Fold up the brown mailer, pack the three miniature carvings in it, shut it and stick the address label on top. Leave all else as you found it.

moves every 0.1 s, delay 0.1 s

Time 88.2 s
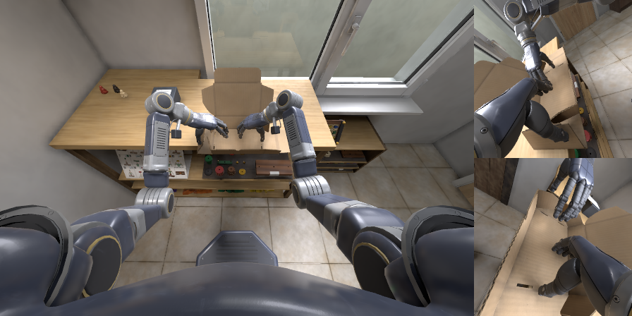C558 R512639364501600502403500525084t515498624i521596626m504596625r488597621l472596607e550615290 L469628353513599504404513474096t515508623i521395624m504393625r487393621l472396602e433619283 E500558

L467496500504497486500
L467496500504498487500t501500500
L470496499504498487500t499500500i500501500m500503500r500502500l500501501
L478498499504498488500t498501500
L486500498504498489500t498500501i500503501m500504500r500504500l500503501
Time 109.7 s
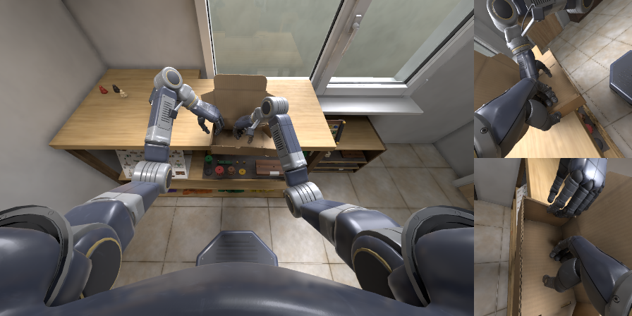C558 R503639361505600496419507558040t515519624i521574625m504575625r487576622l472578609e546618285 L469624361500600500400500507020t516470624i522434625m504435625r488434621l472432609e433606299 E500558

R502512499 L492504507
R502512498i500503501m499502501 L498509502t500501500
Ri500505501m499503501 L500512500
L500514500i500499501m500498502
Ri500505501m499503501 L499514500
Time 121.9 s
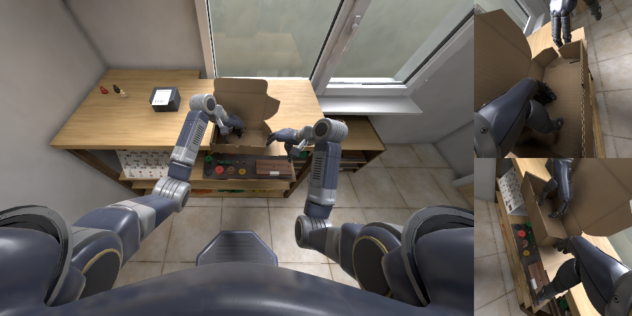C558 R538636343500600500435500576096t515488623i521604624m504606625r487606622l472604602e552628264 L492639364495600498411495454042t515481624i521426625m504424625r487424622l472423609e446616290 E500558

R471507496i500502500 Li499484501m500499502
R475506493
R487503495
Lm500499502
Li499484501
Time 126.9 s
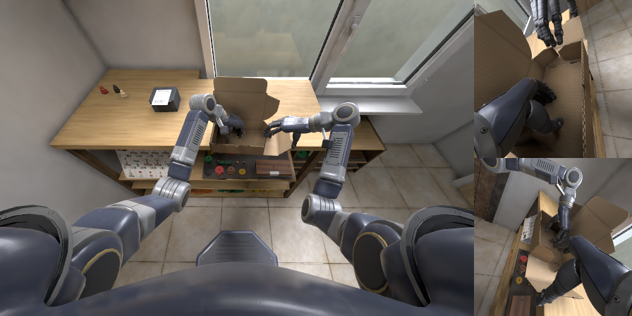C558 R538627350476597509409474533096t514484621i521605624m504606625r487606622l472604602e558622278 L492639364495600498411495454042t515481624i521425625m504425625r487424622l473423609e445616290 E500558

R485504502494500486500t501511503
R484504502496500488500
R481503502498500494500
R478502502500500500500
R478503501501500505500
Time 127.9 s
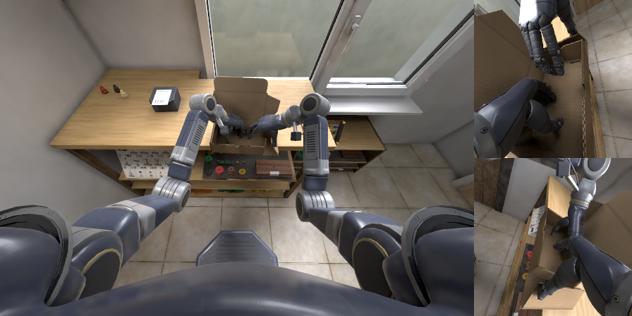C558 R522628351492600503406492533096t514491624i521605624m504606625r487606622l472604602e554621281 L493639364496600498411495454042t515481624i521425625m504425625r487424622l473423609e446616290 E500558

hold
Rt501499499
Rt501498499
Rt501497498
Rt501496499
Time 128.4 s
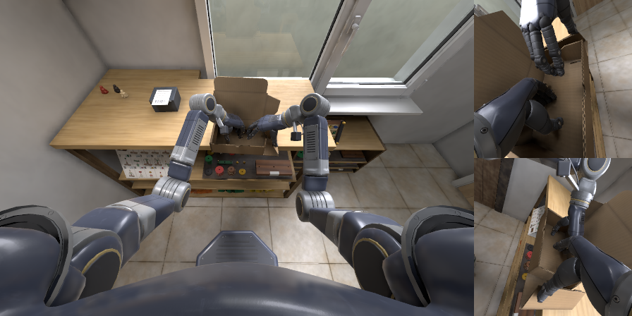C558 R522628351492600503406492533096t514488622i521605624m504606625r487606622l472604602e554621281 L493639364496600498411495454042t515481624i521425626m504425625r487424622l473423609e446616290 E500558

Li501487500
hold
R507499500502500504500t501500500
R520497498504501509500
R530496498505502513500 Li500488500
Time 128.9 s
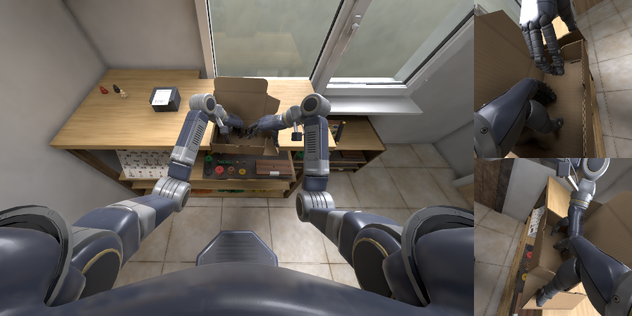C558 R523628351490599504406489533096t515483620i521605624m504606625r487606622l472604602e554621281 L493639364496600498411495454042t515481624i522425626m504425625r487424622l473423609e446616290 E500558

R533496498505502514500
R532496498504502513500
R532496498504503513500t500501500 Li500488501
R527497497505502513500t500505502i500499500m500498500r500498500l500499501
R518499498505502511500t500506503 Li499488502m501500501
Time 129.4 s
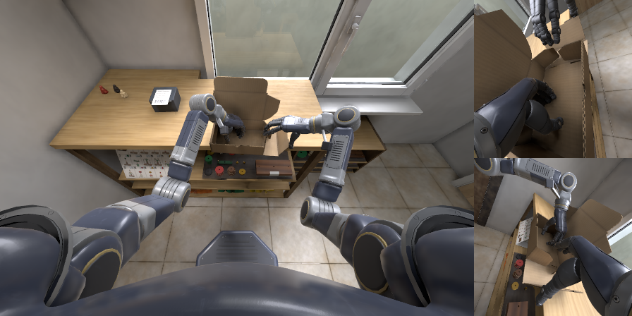C558 R539625350466593514414463535096t515484621i521605624m504606625r487606622l472604602e558623275 L492639364495600498411495454042t515481624i521424625m504425625r487424622l473423609e446616290 E500558

R512501498504502510500t500509504i500499500m500499500r500496500l500497501
R510502498504502509500t500512504i500499501m500498501l500498501
R511502498504502509500t500504501i500501499m500499500r500496500l500497501 Li500488501m500499500
R511502498504501510500t500511502i500498500m500496500
R510502498504501510500t500498499i500500499m500498500l500501500
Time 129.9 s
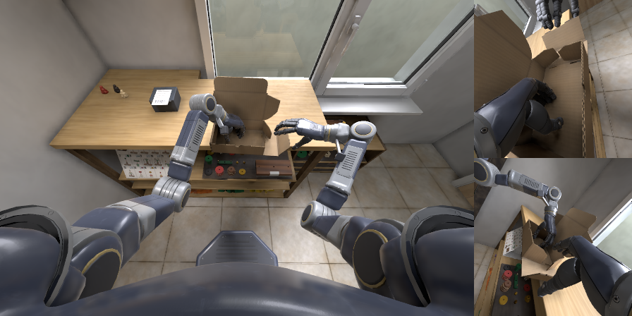C558 R546625349449583523424444534090t515496625i521600626m504604626r487602622l472601604e558625272 L493639364496600498411495454042t515481624i521425626m504425626r487424622l473423609e446616290 E500558

R510502498504502509500t500499499i500498500m500495500r500497500l500499501
R510502498504502509500t500498499i500496500m500495500r500496500l500496502 Li500488501
R510502498504501510500t500501499r500496500l500499501
R510503498504501510500t500503500i500496500m500495500r500496500l500495502
R510504497504502509500t499503500i500497500m500495500r500496500
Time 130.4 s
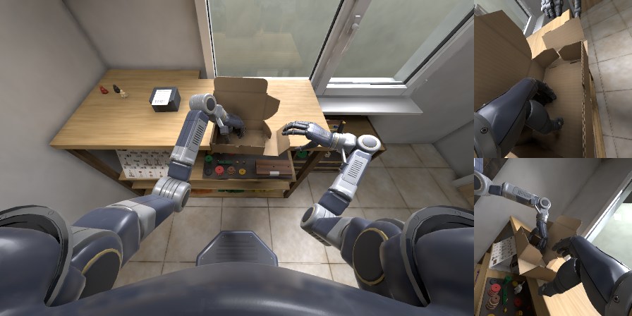C558 R551625348436570531437428530084t516498625i521595626m504597625r488597622l472598606e558626270 L492639364496600498411495454042t515481624i521425625m504425625r487424622l473423609e446616290 E500558

R509505497505502509500t499504500i500497500m500495500r500496500l500494503
R509507497505501510500i500496500m500495500r500496500l500496502
R509508498504501510500t500503500m500495500r500496500l500494502
R509508498504501509500t500503500i500496500m500495500r500496500
R508509497505501509500t500508500i500496500m500495500r500496500l500494501
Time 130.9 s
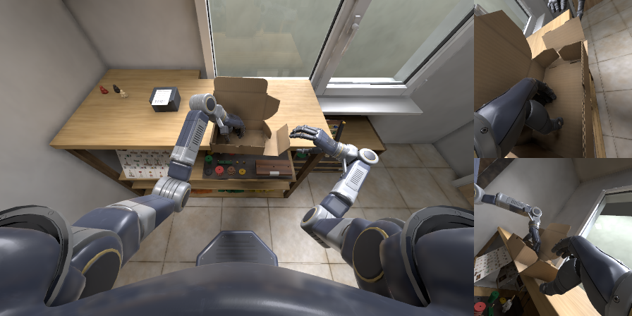C558 R556627346425553539453415525072t515503625i521590626m504590625r488590622l472591609e558626269 L492639364496600498411495454042t515481624i521425625m504424625r487424622l473423609e446616290 E500558

R507510498505501509500t500503500m500495500r500495500
R506515498504501508500t500510500i500489500m500495500r500490500l500495500 Li501488501
R504523498502501505500t500509500m500495500r500495500
R496523499502500503500i500496500m500495500r500495500l500496500
R484513501502498503500t500503500i500498500m500495500r500497500l500497500
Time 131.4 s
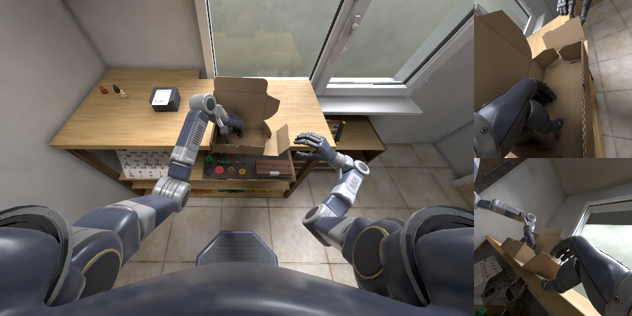C558 R560635345419538544466408518053t515513625i521579626m504582625r488581622l473583609e560625270 L492639364496600498411495454042t515481624i521425625m504424625r487424622l473423609e446616290 E500558

R477505502501498503500t500502500i500497500m500499500
R475503501501498502500t501510498i500492499m500498499
R475502501501497502500t500500499i501500500m500499500
R475500502501497503500t500498500
R476497502501497502500i500506500
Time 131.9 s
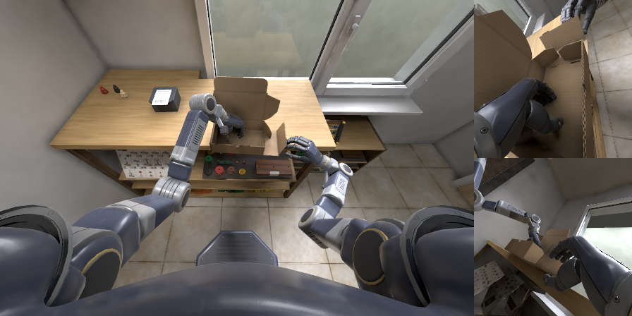C558 R549638346415533542471405514039t515522624i521573625m504578625r488578622l473580609e556626268 L492639364496600498411495454042t515481624i521425625m504424625r487424622l473423609e446616290 E500558

R478491501i500504500 Li500488500
R481486502499498499500
R484482504498498497500
R485480507498498494500 Lm500501500
R484481510497497492500r500497500l500498500 Li500488502m500500501
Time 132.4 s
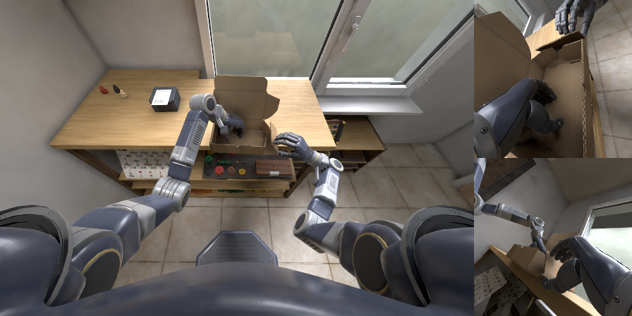C558 R538633347414533538470406514051t514512625i521579625m504577625r488578622l473580609e552628265 L492639364495600498411495454042t515481624i521425624m504425625r487424622l473423609e446616290 E500558

R483484513496494490500t501509499i500496500m500498500r500495500l500495500
R483488515496491489500t501516498i500493499m500497499
R484491515496489488500t501520497i500490499m500496499
R485494512497489487500t500511498i500496499m500498499 Li499488501m500501500
R489496508498491490500t499504500i500498500m500497500r500496500l500496500
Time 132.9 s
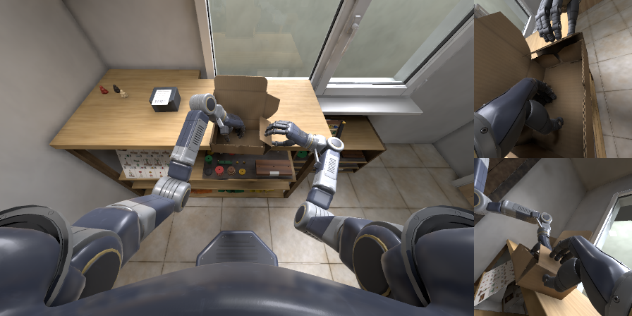C558 R529626353418552523450415515036t516522624i521573625m504575625r488573622l473575609e553625273 L492639364495600498411495454042t515481624i521425625m504425625r487424622l473423609e446616290 E500558

R495498504499496495500i500499500m500497500r500495500l500495500
Rt499499501i500499501
Rr500497500l500497500
Rm500499500r500497500l500497500 Li500487501
Rt499500500m500499501
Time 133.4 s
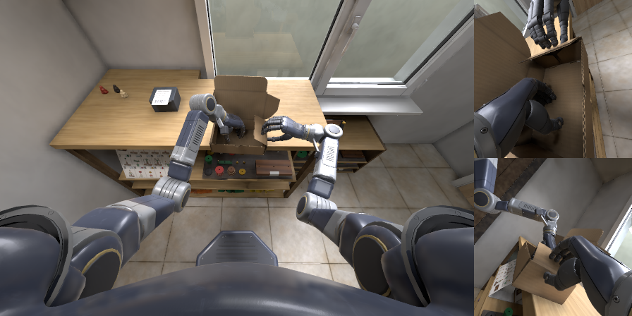C558 R527625355422560516441420512031t516525624i521570625m504571624r488568622l473570609e555622278 L493639364495600498411495454042t515481624i520425625m504425625r487424622l473423609e446616290 E500558

R496501500499499496500t499499500l500498500
R491501501498496489500r500499500 Li501487501
R489501502497496484500
R490501501497497483500
R491501501497499483500t500499500
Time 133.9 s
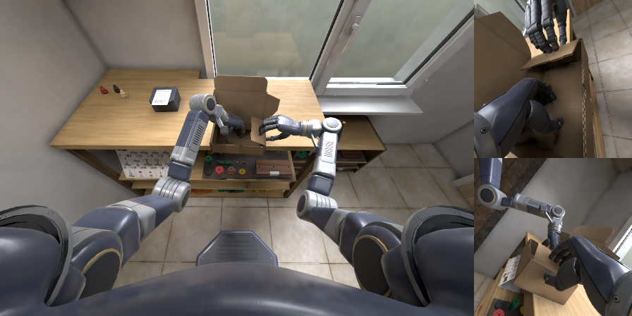C558 R524625355431571511430430511031t515524624i521570625m504570625r488565622l473567609e555621280 L492639364495600498411495454042t515481624i521425625m504425625r487424622l473423609e446616290 E500558

R492502501497500482500
R492504500498500482500 Lm499499500
R492506499498499482500
R492507498497500481500
R493509498496500481500
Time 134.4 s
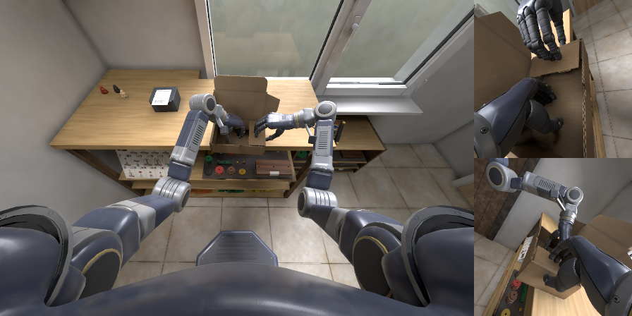C558 R522627355458591507410458513034t514521624i521570625m504570625r488565622l473567609e555620283 L492639364495600498411495454042t515481624i521425625m503425625r487424622l473423609e446616290 E500558

R495509499497500486500
R498506500499500494500 Lm501500501
hold
hold
R500509500498500494500t501503500
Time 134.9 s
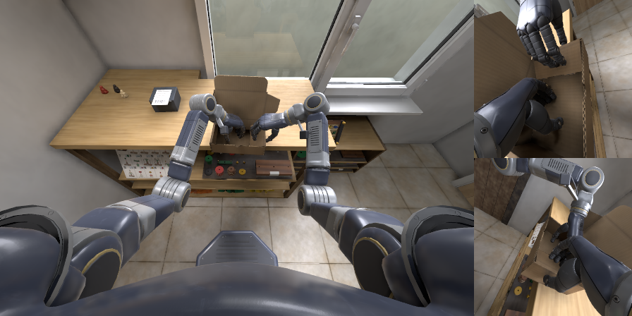C558 R521629355477597504404477514036t514520624i521570625m504570625r488565622l473567609e555619285 L492639364495600498411495454042t515481624i521425625m504425625r487424622l473423609e446616290 E500558

R501515500497500487500
R502518499497500486500
R503518499498499489500
R503516501499494492500i500501500m500501500r500501500l500502500 Li499488501
R501513502499489495500t500499500i500502500m500502500r500504500l500505500
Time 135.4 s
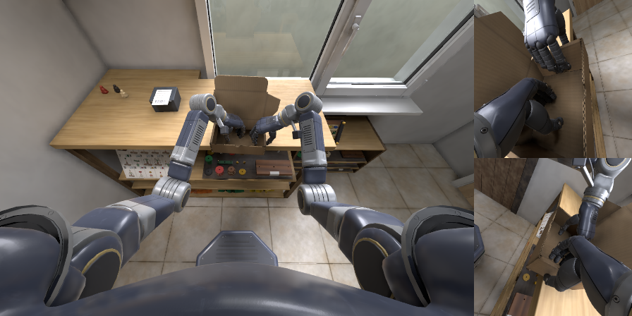C558 R522636354495600501401495514033t515522624i521570625m504570625r488567622l473567609e555618286 L493639364496600498411495454042t515481624i522424625m504425625r487424622l473423609e446616290 E500558

R501507502499492498500m500503500r500505499l500508500
Ri500502500r500505499
Rt500499500
Rt500504500i500499500r500496500l500496500 Li499489501
Rt500505500i500499500r500496500l500496500 Lm501500500
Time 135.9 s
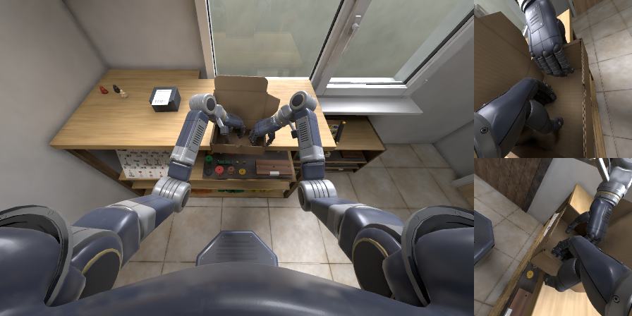C558 R522639355500600500400500503037t515521624i521574626m504573625r488573621l473575609e555616288 L493639364495600498411495454042t515481624i521424625m504425625r487424622l473423609e446616290 E500558

Rr500496500l500496500
Rt500504500r500501500l500495500 Li499489502
Rt500503500
Rt500503500l500495500 Lm499500500
Rt501510498i500493499m500496499r500499500l500501500
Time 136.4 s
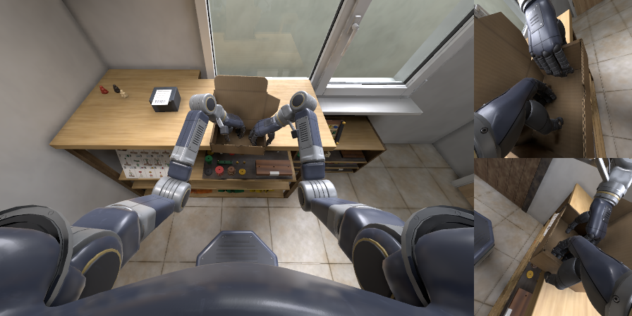C558 R522639355500600500400500503032t515527624i521574626m504573625r488571621l473568610e555616288 L493639364496600498411495454042t515481624i520425626m505425625r487424622l473423609e446616290 E500558

Rt503523493i499486497m500493498r500497500 Li500488500
Rt504532487i499480495m500490497r500496499
Ri499484495r500496499
Rt503531487i500483495m500492498r500496499l500498500
R498500500i500483495 Li501487501
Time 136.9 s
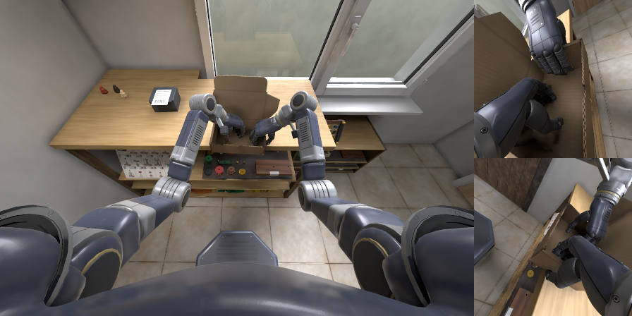C558 R523639355500600500400500504022t515532623i521569625m504569624r487568621l473569610e555616288 L492639364496600498411495454041t515481624i520426626m504425625r487424622l473423609e445616290 E500558

hold
Rr500498500
R497499500r500498500
R497499500
Ri499488496r500498500
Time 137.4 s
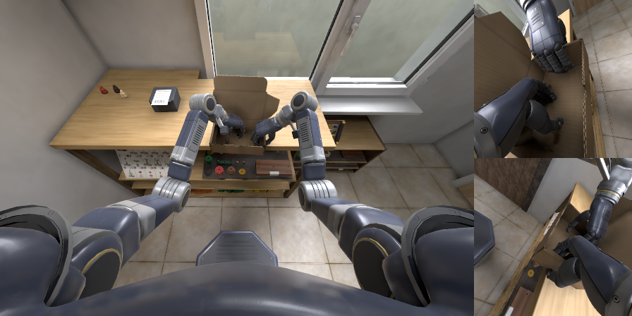C558 R523639355500600500400500504015t515535623i521564624m504564623r487564620l473567610e555616288 L492639364495600498411495454041t515481624i521426626m504425625r487424622l473423609e445616290 E500558

hold
Rr500498500
R496499500r500498500 Li501486500
hold
R496498500t504528487i500486496m500495499r500497499l499499500
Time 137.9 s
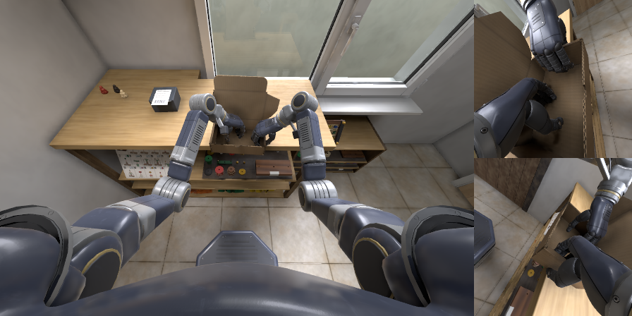C558 R524639354500600500400500504013t515536623i521563624m504564623r487563621l473567610e555616288 L492639364495600498411495454041t515481624i521425625m504425625r487424622l473423609e445616290 E500558

Rt504529487m500494499l499496500
R497498500
Rm500497499
Rt504528486i499488495m500496499l500497500 Li500486502
Rt504527487i499488496m500495499 Lm500499501
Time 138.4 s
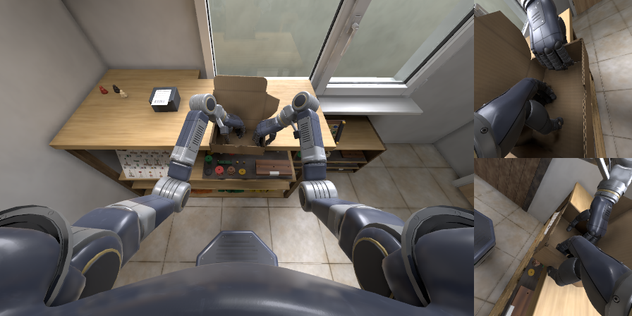C558 R524639354500600500400500504005t515540622i521559624m504559623r487560620l472563610e555616288 L492639364495600498411495454041t515481624i521425624m504425625r487424622l473423609e445616290 E500558

hold
R495498500i499489496
Rt504528486
hold
hold
Rm500496498
R496498501
Li501485501
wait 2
R497498500
Li500485501
Rt504527487m501495497
hold
Rm501494497
hold
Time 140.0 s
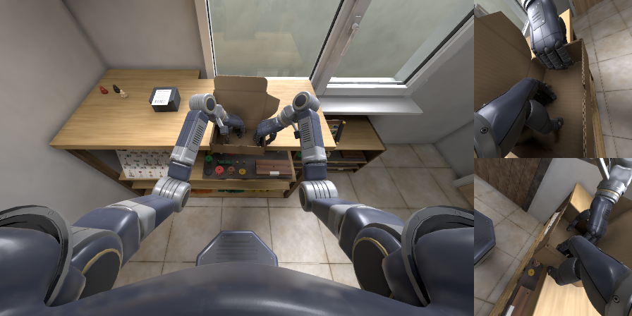C558 R525639354500600500400500504004t515540623i521559624m504559623r487560620l472561610e556616288 L492639364495600498411495454042t515481624i521425626m504425625r487424622l473423609e445616290 E500558

R499500500500500500500
Lm501500500
R499500500
hold
R500500500 Li500486500
Rt503525487m500493496 Lm499500500
Rt504526487i499485495m500491496r501499500l500498500
hold
Rt503525488i499486495
Rt501512495i500493497m500496498r500499500l500501500 Lm499500500
Rt500500499i501500500m500501500r499500500
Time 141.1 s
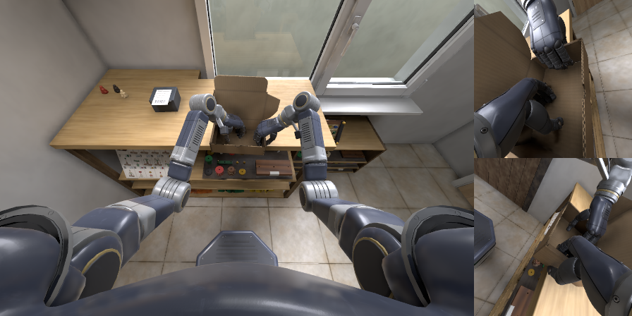C558 R525639354500600500400500504004t514541622i520560625m504560623r488560620l472559610e556616288 L492639364495600498411495454042t515481624i521424625m504425625r487424622l473423609e446616290 E500558

Rt500499500i500502500m500502500r499502500l500503500 Li501487501
Rt500498500i500503500m500503500r500504500l500504500
Rt500497500i500504500m500504500r500505500l500505500 Lm500500501
Rr500502500 Li500487502
Ri500501500m501500500r500499500
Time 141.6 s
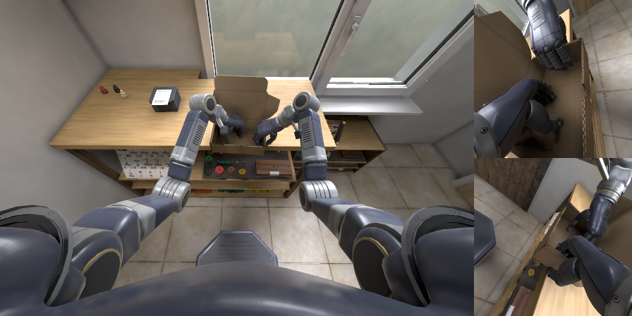C558 R525639354500600500400500504012t514537623i521564625m504564623r488564620l472565610e556616288 L492639364495600498411495454042t515481624i521424625m503425625r487424622l473423609e446616290 E500558

Rt501494501m500499501r500500501l500504500 Li500487502
R499491503t501493501m500500501r500501501l500503500 Lm501500500
R498476506500501500500i500501500m499502501r500502501
R498466507500502500500t500496501i500501501m500502501 Li501487500
R499465507500502500500r500501500
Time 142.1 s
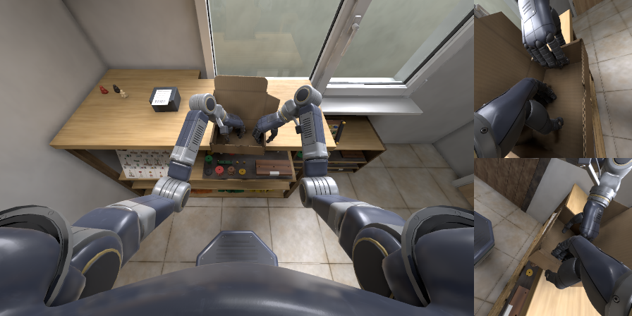C558 R525632356500600500400500505020t515530623i521565625m504565625r488565621l472569610e556614290 L492639364496600498411495454042t515481624i521425626m504425626r487424622l473423609e446616290 E500558

R506473508500502500500r500501500
R514486510
R514498509 Li500488501m499500500
R507506504
R502510501 Lm499499500
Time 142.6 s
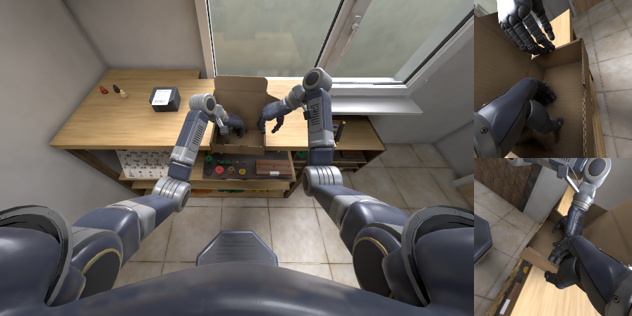C558 R529623360500600500400500507023t515528624i521565626m504566625r487566621l472569610e558609296 L492639364496600498411495454042t515481624i521425625m504425625r487424622l473423609e446616290 E500558

R501513500500501500500
R501514500i500501500
hold
Ri500503501m499503502
Li500490501
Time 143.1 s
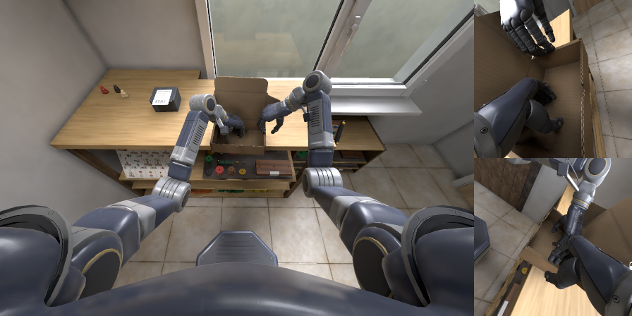C558 R529624361498600501400498508021t515528624i521564624m504564623r487566621l472569610e558609296 L493639364496600498411495454043t515481624i521424626m503424625r487424622l473423609e446616291 E500558

Ri500504501m499504503 Lm501500500
Rm499505503
Rt500499500i501505501m500506503r500501500 Li501491501
R513503500499503501500i501506502m500506504
R530490498498509505500t500498500i501507502m500507504r500502500l500501500
R536483500498513509500i500502500m499503502
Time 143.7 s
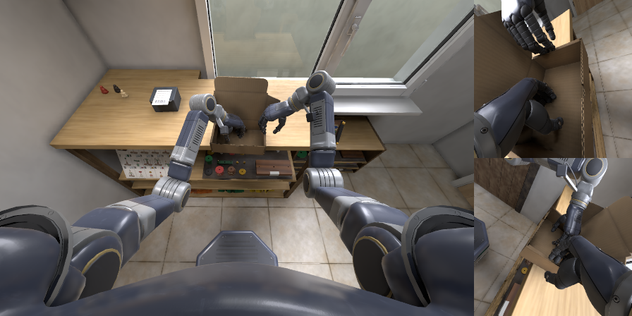C558 R532623360496600501401496511028t515527624i522570626m504570627r487567621l472569610e559610295 L493639364496600498411495454042t515481624i521424626m504424625r487424622l473423609e446616290 E500558

R528481503499513511500i500498499m500498499
R518487504498512512500t500499500m500498498r500501500l500502500
R511494506498511513500 Lm499500500
R507498507498511513500t500498500r500501500 Li500489500
R506498508497511514500r500501500
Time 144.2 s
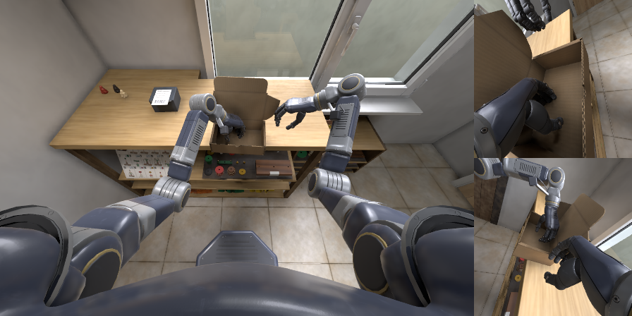C558 R543616362473596501409475534028t514526624i522569625m504569625r487569621l473571610e563610293 L493639364496600498411495454042t515481624i521425625m504425625r487424622l473423609e446616290 E500558

R506499509497511514500i499501500m500501500r500502500l500502500
R505499509498511514500
R504498511497511513500 Li500489502
R504497514495510512500
R504496516493510512500
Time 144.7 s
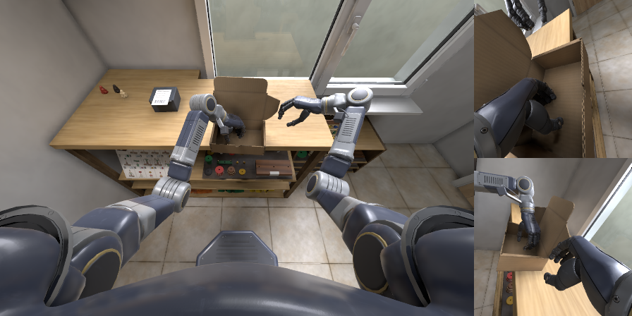C558 R545614367450586504428456554030t514524624i521570625m504570625r487571621l473573610e562612291 L492639364495600498411495454042t515481624i521425625m503425625r487424622l473423609e446616290 E500558

R504496517493510513500 Lm501501501
R503496518494511513500
R502496517493511512500
R497492521492510512500
R491488528492510511500
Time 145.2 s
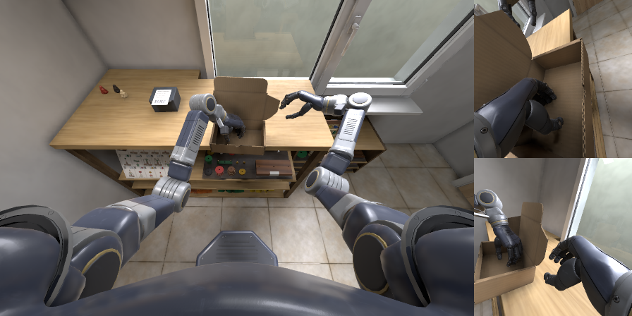C558 R546611377431572505452450572030t514524624i521570625m504570625r487571621l473573610e561610293 L492639364495600498411495454041t515481624i521425625m504425625r487424622l473423609e446616290 E500558

R480487528492510508500
R467490521492509505500
R469493504494506503500
R484498486496504501500 Lm500499500
R494501476497503500500 Li500488501
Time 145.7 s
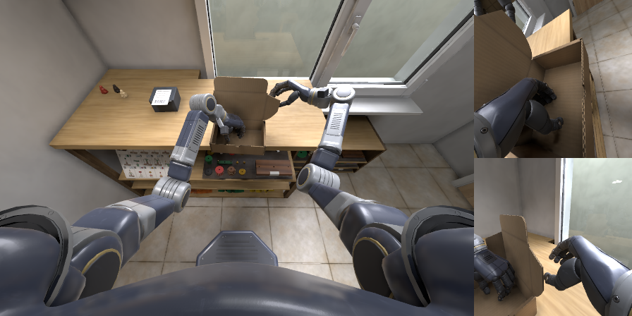C558 R534605385424564506469456584031t514524624i521570625m504570625r487571621l473573610e555609296 L493639364496600498411495454042t515481624i521425625m504425625r487424622l473423609e446616290 E500558

R495501474497502500500t501499500
R491501476498502501500
R485501479498501501500
R481501488500499500500t504497501 Ll499499500
R479500501503496500500t506496501
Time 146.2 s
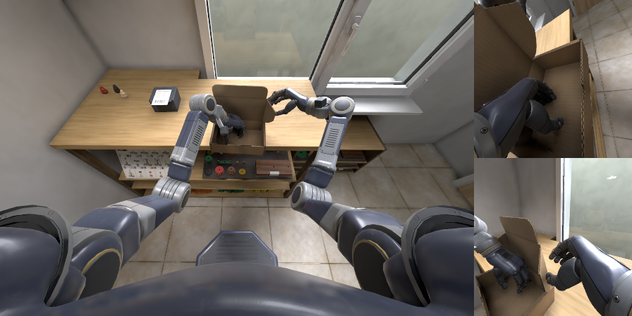C558 R529606373424564507473459587029t511526623i521570625m504570625r487571621l473573610e551618285 L492639364495600499411495454042t515481624i521425625m504425625r487424622l473423609e445616290 E500558

R479499509507493500500t507497501
R480499511510491499500t506498501 Ll498499501
R480500510512490499500
R478500510513489499500
R479500509513489499500t502502500
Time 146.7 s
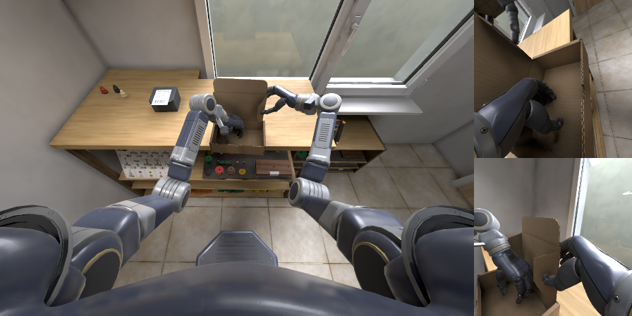C558 R519605377424564506461446574035t517520625i521570625m504570625r487571621l473573610e549616288 L492639364495600498411495454042t515481624i521425625m504425625r487424622l472422610e445616290 E500558

R483499507512490499500t501504500i501500500
R489499505509493500500t500505500 Li501488501l501501499
Rt499506499
Rt498506499
Rt497506499 Ll500499500
